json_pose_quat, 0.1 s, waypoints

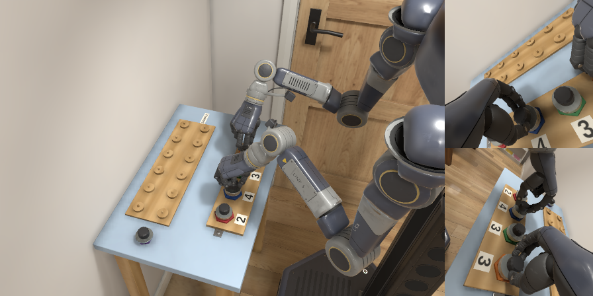R 443 -147 58, 0 0 -100, 23 97 0, 23, tips 14 27 124, 23 65 125, 6 65 125, -9 40 59, -21 40 54. L 442 22 61, -1 0 -100, -100 -8 1, 23, tips 15 -28 124, 24 -66 125, 6 -66 125, -10 -40 59, -21 -40 54. Base. Camera 257 710 935, 21 -67 -72, -95 -30 0
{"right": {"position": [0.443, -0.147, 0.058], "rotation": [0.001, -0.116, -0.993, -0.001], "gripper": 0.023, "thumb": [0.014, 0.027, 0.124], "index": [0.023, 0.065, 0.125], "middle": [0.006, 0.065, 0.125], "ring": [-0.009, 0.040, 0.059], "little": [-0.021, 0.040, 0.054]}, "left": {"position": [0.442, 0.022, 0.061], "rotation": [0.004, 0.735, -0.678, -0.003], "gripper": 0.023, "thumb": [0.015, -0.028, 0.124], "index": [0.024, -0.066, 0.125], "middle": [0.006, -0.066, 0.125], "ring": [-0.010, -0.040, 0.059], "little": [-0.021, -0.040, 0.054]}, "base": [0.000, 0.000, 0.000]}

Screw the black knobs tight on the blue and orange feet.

{"right": {"position": [0.444, -0.146, 0.057], "rotation": [0.001, -0.416, -0.909, 0.002], "gripper": 0.008, "thumb": [0.016, 0.037, 0.122], "index": [0.023, 0.061, 0.124], "middle": [0.006, 0.060, 0.124], "ring": [-0.010, 0.041, 0.058], "little": [-0.021, 0.041, 0.052]}, "left": {"position": [0.444, 0.022, 0.059], "rotation": [-0.001, 0.491, -0.871, -0.001], "gripper": 0.008, "thumb": [0.016, -0.038, 0.121], "index": [0.023, -0.063, 0.124], "middle": [0.006, -0.063, 0.123], "ring": [-0.010, -0.041, 0.057], "little": [-0.021, -0.040, 0.053]}}
